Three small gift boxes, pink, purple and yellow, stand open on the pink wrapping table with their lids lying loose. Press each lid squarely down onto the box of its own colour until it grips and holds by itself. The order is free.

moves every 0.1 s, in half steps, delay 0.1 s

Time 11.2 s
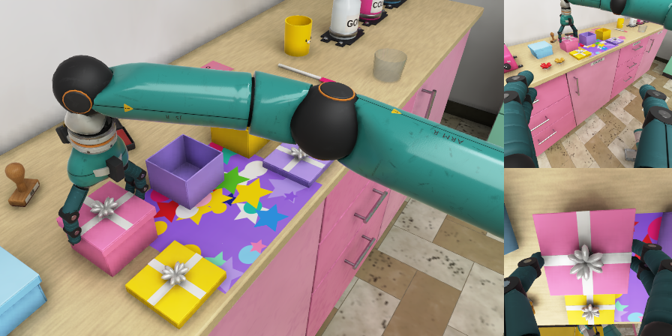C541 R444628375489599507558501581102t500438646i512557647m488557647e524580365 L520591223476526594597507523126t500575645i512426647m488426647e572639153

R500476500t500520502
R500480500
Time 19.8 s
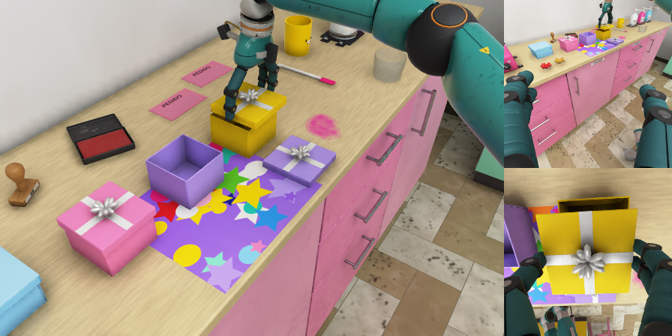C541 R499618442491599507558500581102t500440646i512559648m488559647e565567394 L520591223476526594597507523126t500575645i512426647m488426647e572639153

R491504514
R487508525499500502500
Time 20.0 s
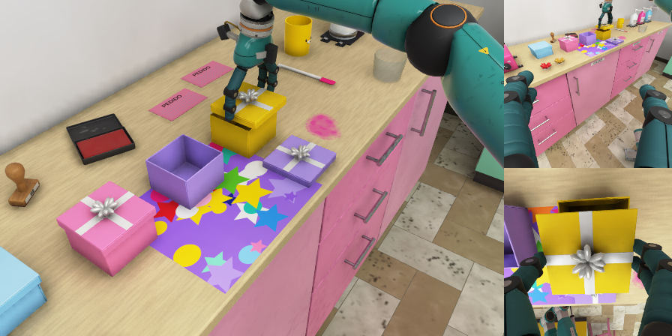C541 R499619443491599507559500581102t500440646i512559648m488559647e565567394 L520591223476526594597507523126t500575645i512426647m488426647e572639153

R485520524
R490528518
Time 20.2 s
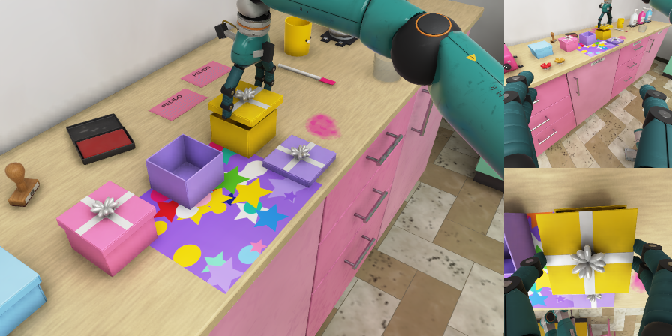C541 R498620446490599506559501581102t500440646i512559648m488559647e560569393 L520591223476526594597507523126t500575645i512426647m488426647e572639153

R497528510
R499524504
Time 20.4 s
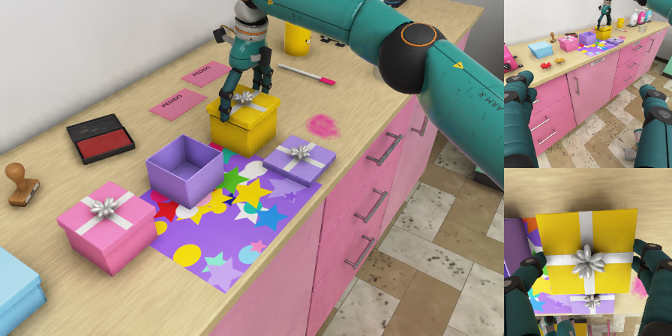C541 R497623447490599506559501581102t500440646i512559648m488559647e556572391 L520591223476526594597507523126t500575645i512426647m488426647e572639153

R499520502
R500518500
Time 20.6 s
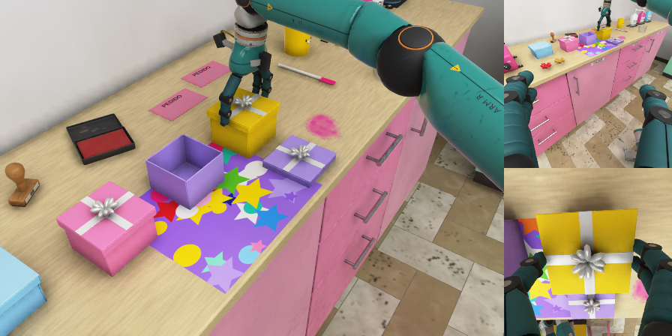C541 R497626447490599506559501581102t500440646i512559648m488559647e556573391 L520591223476526594597507523126t500575645i512426647m488426647e572639153

R500516500
R500512500
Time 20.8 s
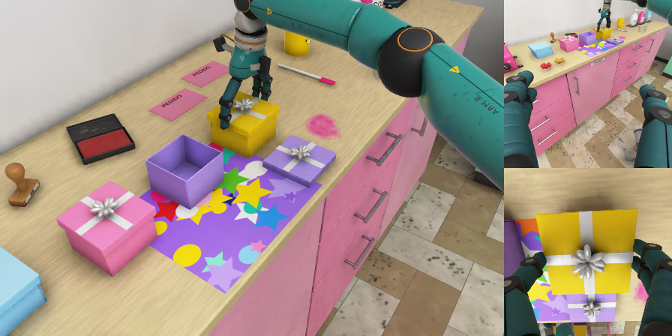C541 R497628447490599506558501581102t500440646i512559648m488559647e556574392 L520591223476526594597507523126t500575645i512426647m488426647e572639153

R500512500
hold
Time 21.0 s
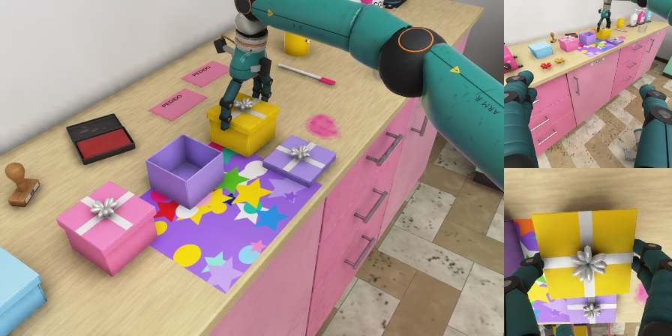C541 R497628447490599506558501581101t500441646i512559648m488559647e556574392 L520591223476526594597507523126t500575645i512426647m488426647e572639153

R499504502
R500498503499500502500
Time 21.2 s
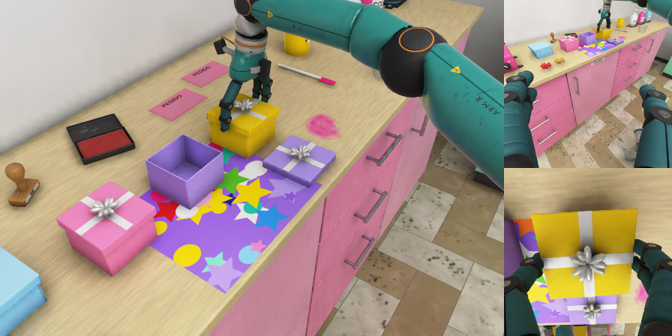C541 R497628447490599507558500581101t500440646i512559648m488559647e556574392 L520591223476526594597507523126t500575645i512426647m488426647e572639153

R500492503
R500488500
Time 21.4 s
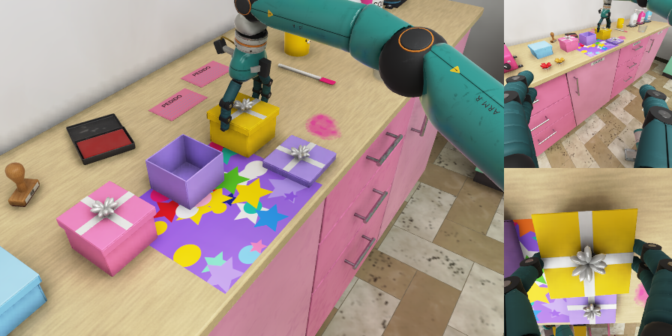C541 R497628448489599507558501581101t500440646i512559648m488559647e556574392 L520591223476526594597507523126t500575645i512426647m488426647e572639153

R500486497
R500488500
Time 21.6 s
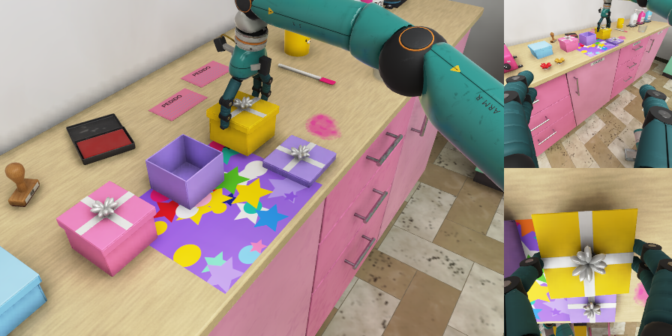C541 R497627447489599506558501581102t500440646i512559648m488559647e556574392 L520591223476526594597507523126t500575645i512426647m488426647e572639153

Rt500527500i500480501m500479501
hold
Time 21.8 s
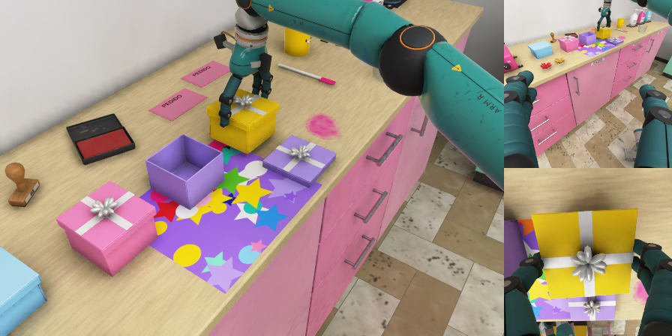C541 R497626447489599506559501581102t500440646i512559648m488559647e556573392 L520591223476526594597507523126t500575645i512426647m488426647e572639153

hold
R501508498505500494500
R501516498509500492500
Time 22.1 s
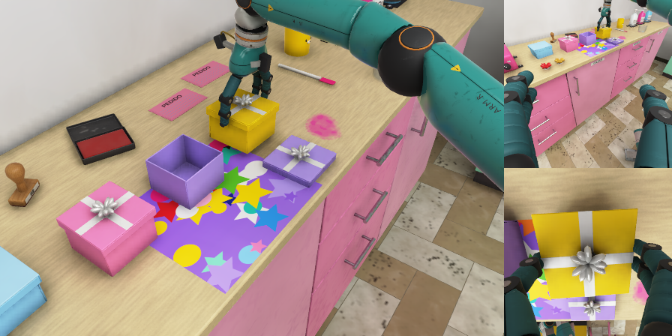C541 R497626447489599506559501581102t500440646i512559648m488559647e556573392 L520591223476526594597507523126t500575645i512426647m488426647e572639153

R498516499507500495500
R500510500504500498500t500521501i500485501m500485501
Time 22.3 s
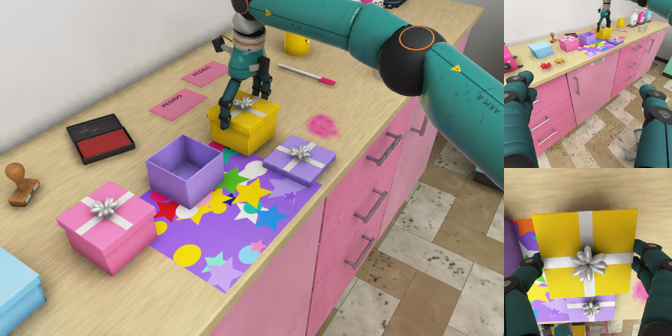C541 R497628447492599510558497581102t500440646i512559648m488559647e557573392 L520591223476526594597507523126t500575645i512426647m488426647e572639153

Rt500507501i500495501m500495501
Rt500499500i500501500m500501500
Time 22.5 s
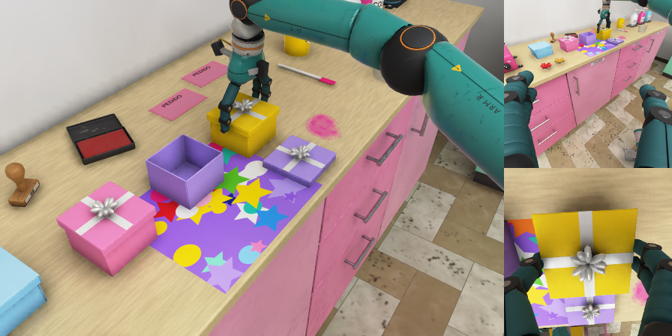C541 R497629447493599511558495581102t500440646i512559647m488559647e557573392 L520591223476526594597507523126t500575645i512426647m488426647e572639153

Rt500498500i500502500m500502500
Rt500497500i500503500m500503500
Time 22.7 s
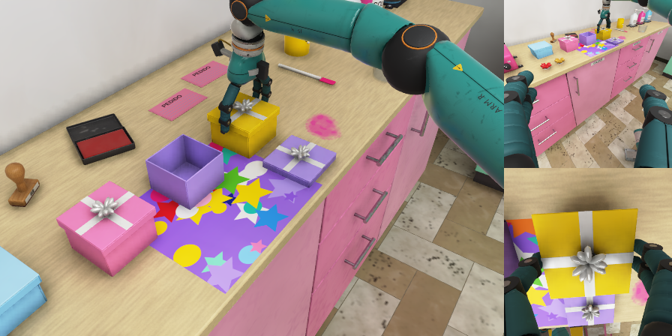C541 R497629447493599511558495581105t500438646i512561647m488560647e557573392 L520591223476526594597507523126t500575645i512426647m488426647e572639153

Rt500496500i500504500m500504500
Rt500492500i500508500m500507500
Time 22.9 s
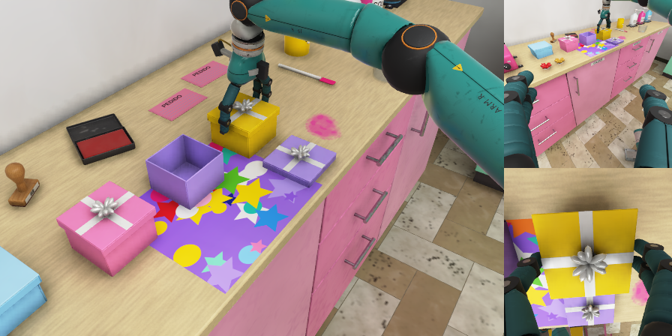C541 R497629447493599511558495581109t500436646i512562647m488562647e557573392 L520591223476526594597507523126t500575645i512426647m488426647e572639153

Rt500494500i500505500m500505500
Rt500497500
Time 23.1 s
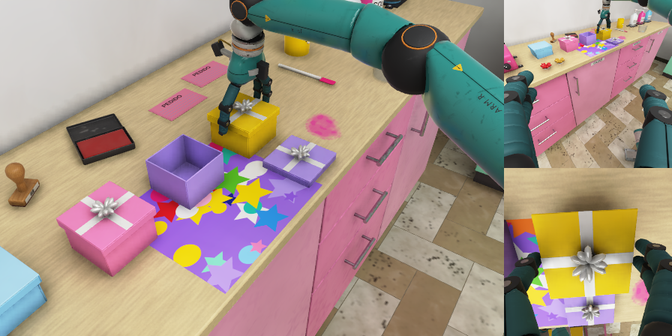C541 R497629447493599511558495581118t500431646i512567647m488567647e557573392 L520591223476526594597507523126t500575645i512426647m488426647e572639153

hold
R500498500
R500482500
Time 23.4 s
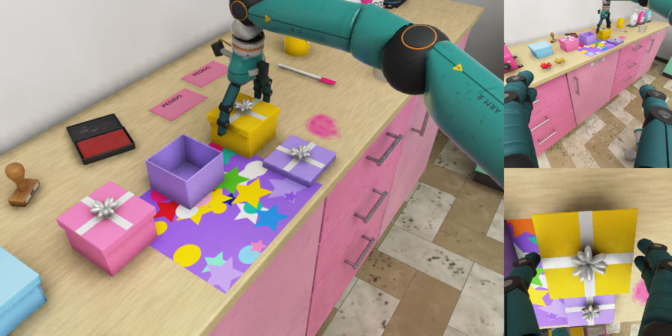C541 R497629447493599511558495581121t500430646i512568647m488568647e557573392 L520591223476526594597507523126t500575645i512426647m488426647e572639153

R501468498
R512468492
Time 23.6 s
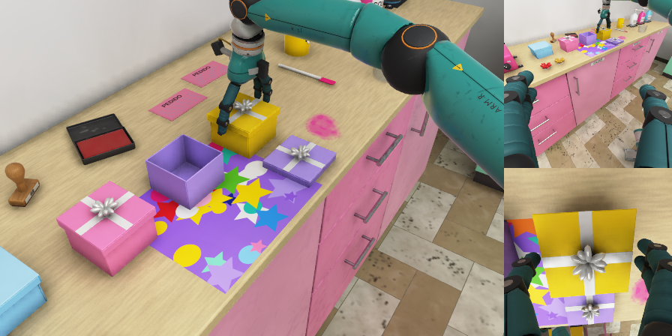C541 R497627447493599511558495581121t500430646i512568647m488568647e557573392 L520591223476526594597507523126t500575645i512426647m488426647e572639153

R525476485
R540480476501500506500
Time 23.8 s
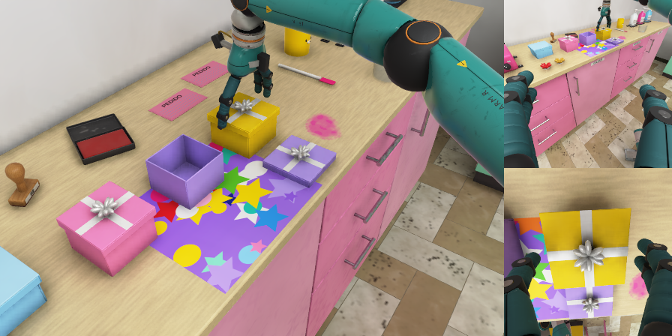C541 R497624447493599511558495581121t500430646i512568647m488568647e559571392 L520591223476526594597507523126t500575645i512426647m488426647e572639153

R548482467502500510500
R555484462503500513500e607442505
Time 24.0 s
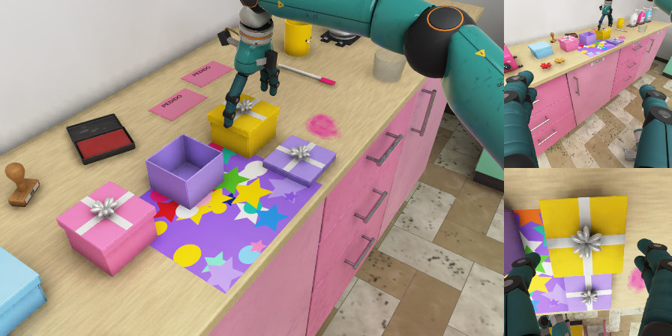C541 R501622444492599512558495581121t500430646i512568647m488568647e567566394 L520591223476526594597507523126t500575645i512426647m488426647e572639153

R562496455503500515500
R572510450504500517500
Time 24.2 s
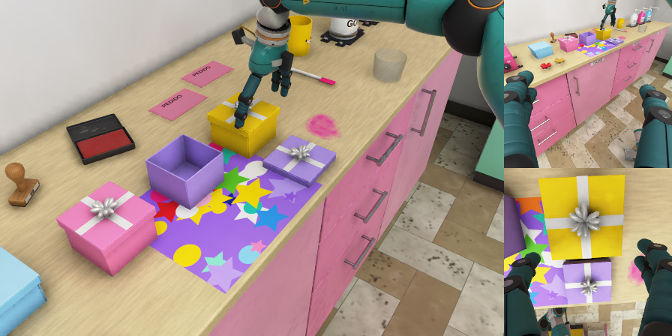C541 R507620440487598514558496581121t500430646i512568647m488568647e579559395 L520591223476526594597507523126t500575645i512426647m488426647e572639153

R577526447504500514500
R574540447501498508500
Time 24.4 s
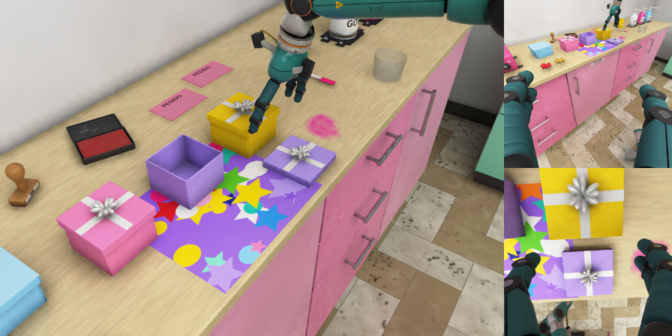C541 R514620435481597516559498581121t500430646i512568647m488568647e592553393 L520591223476526594597507523126t500575645i512426647m488426647e572639153

R558540457499498504500
R537532471
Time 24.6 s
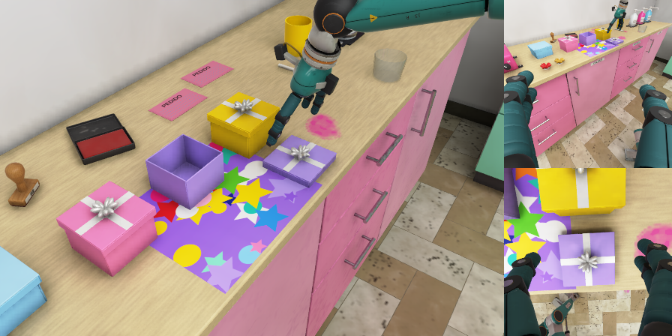C541 R523624430477596518559499581121t500430646i512568647m488568647e602549391 L520591223476526594597507523126t500575645i512426647m488426647e572639153

R520520485
R508508494498500499500
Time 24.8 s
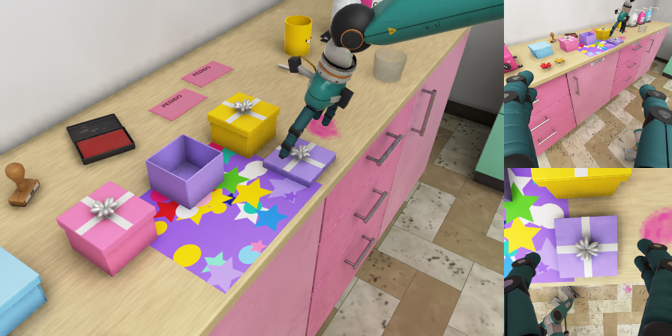C541 R527628426476596518558500581121t500430646i512568647m488568647e606547389 L520591223476526594597507523126t500575645i512426647m488426647e572639153

hold
hold
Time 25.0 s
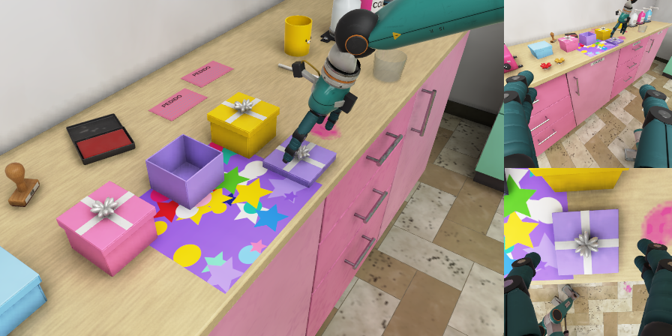C541 R528629426476596517558500581121t500430646i512568647m488568647e606547389 L520591223476526594597507523126t500575645i512426647m488426647e572639153

R499502502
R495508503497500497500
